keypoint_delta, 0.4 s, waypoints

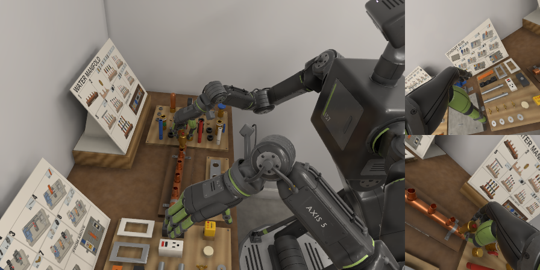R -18 733 871, -1 100 1, -100 -1 0, 15, tips 17 27 124, 15 69 125, 6 45 63, -10 43 56, -22 42 51. L 36 522 355, 0 100 0, 100 0 8, 96, tips 15 12 123, 21 -106 124, 4 -106 125, -13 -107 122, -28 -104 102. Base. Camera 1635, 5 64 77, 100 -8 0

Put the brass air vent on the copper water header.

R499504501488500498516500498t500515496i502486497m500500500r500500500l501499501 L500500501500500499500499499 B499500500
